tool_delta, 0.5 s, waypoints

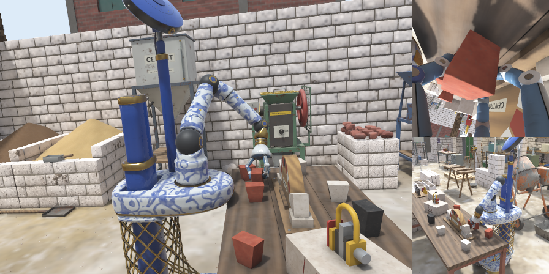R 219 451 1275, -13 85 -51, 97 -1 -26, 40, tips 0 -47 147, 13 13 142, -13 13 142. Base. Camera 524, -2 19 98, 100 8 0

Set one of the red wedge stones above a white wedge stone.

R385516361500529497485t500535489i489482490m510477488 B500500500
